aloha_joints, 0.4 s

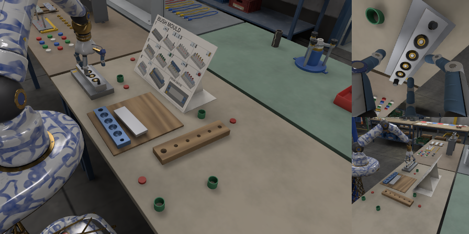R joints -43 49 -6 83 13 43 -137, 492 372 93, 4 12 -99, -97 23 -1, 84, tips 0 -66 146, 37 22 146, -35 21 146. Torso joints 577. Base. Camera -30 -622 707, 57 50 -64, 68 -73 3
[-0.743, 0.856, -0.100, 1.446, 0.220, 0.744, -2.386, 0.59, 0.000, -0.066, 0.146, 0.037, 0.022, 0.146, -0.035, 0.021, 0.146, 0.577, 0.000, 0.000, 0.000]

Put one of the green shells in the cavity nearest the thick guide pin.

[-0.646, 1.004, -0.150, 1.161, 0.194, 0.940, -2.327, 0.59, 0.000, -0.058, 0.146, 0.039, 0.023, 0.146, -0.039, 0.023, 0.147, 0.577, 0.000, 0.000, 0.000]
